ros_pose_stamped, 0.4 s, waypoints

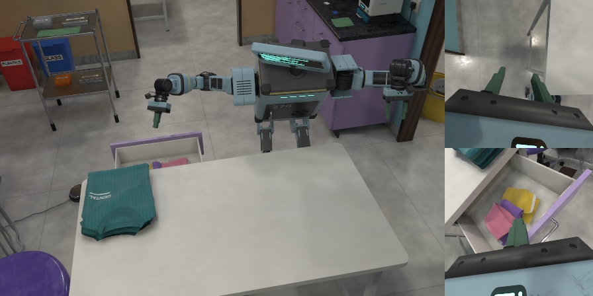R 137 -693 855, 66 -25 -71, -48 -86 -14, 0. L 424 384 1028, 37 -3 -93, -9 -100 0, 55. Base. Camera 1879 -402 2172, -76 2 -65, 6 100 -5
right_pose: {position: {x: 0.1370, y: -0.6929, z: 0.8553}, orientation: {x: 0.887, y: -0.259, z: 0.382, w: 0.030}}
right_gripper: {position: 0.0000}
left_pose: {position: {x: 0.4240, y: 0.3840, z: 1.0281}, orientation: {x: 0.981, y: -0.044, z: 0.188, w: 0.009}}
left_gripper: {position: 0.0546}
base: {forward: 0.0000, left: 0.0000, turn_left: 0.000}

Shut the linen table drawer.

right_pose: {position: {x: 0.0917, y: -0.6830, z: 0.8137}, orientation: {x: 0.849, y: -0.087, z: 0.520, w: 0.024}}
left_pose: {position: {x: 0.4240, y: 0.3840, z: 1.0281}, orientation: {x: 0.981, y: -0.044, z: 0.188, w: 0.008}}
